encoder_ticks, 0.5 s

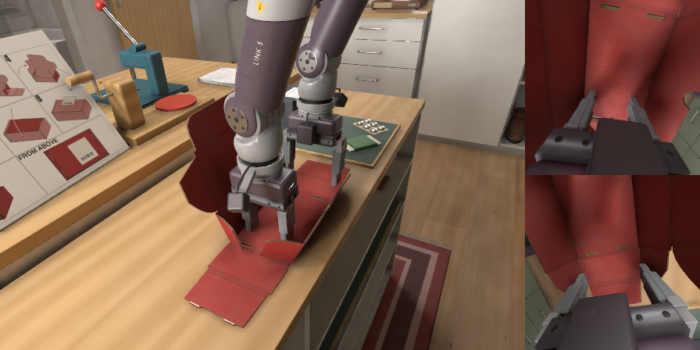R joints -5 43 31 81 12 25 -98, 456 -134 31, 0 9 -100, 100 2 1, 94. L joints -18 57 12 87 10 23 -81, 455 40 16, 1 -7 -100, -100 -1 -1, 59. Torso joints 726. Base. Camera 205 411 407, 48 -70 -53, -85 -52 -7
1995,2541,2405,2967,2190,2338,938,94,1843,2694,2187,3043,2160,2312,1131,59,726,0,0,2048

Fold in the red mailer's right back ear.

2146,2662,2378,2784,2432,2526,605,94,1843,2699,2195,3046,2180,2295,1113,60,726,0,0,2048
